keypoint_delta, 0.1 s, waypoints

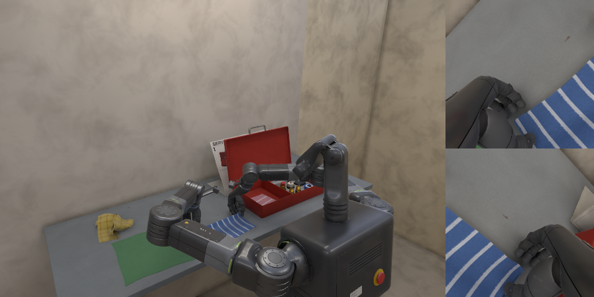R 62 758 1223, 14 97 -20, -65 24 72, 40, tips 15 19 125, 21 75 126, 4 72 125, -13 72 122, -29 75 110. L -122 759 1101, 14 97 -20, 42 -24 -87, 40, tips 16 -20 124, 22 -75 126, 4 -76 126, -13 -72 122, -29 -74 110. Base. Camera 782, 0 34 94, 100 1 0

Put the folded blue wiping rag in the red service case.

R498500502503500497497501504t500498500i500501500m500505500r501504499l500504499 L500500502501500496497502506t499504500i499498499m500499499r500495500l501496499 B500500500
